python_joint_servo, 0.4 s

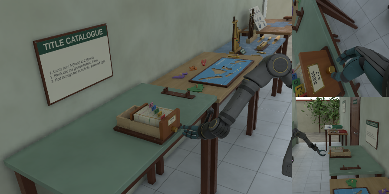R joints -14 47 30 98 77 -61 91, 580 201 46, 100 1 -3, -2 -51 -86, 32, tips 12 18 104, 21 63 105, 6 63 105. Torso joints 503. Base. Camera 71 1154 677, 55 -74 -39, -82 -57 -7
arm.servo_j([-0.252, 0.822, 0.521, 1.702, 1.343, -1.067, 1.586])
arm.gripper.move(0.032)
arm.move_thumb(0.012, 0.018, 0.104)
arm.move_index(0.021, 0.063, 0.105)
arm.move_middle(0.006, 0.063, 0.105)
torso.move(0.503)
base.move(0.000, 0.000, 0.000)

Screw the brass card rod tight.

arm.servo_j([-0.315, 0.762, 0.530, 1.739, 1.488, -1.243, 1.252])
arm.gripper.move(0.044)
arm.move_thumb(0.012, 0.011, 0.104)
arm.move_index(0.020, 0.067, 0.105)
arm.move_middle(0.005, 0.068, 0.105)
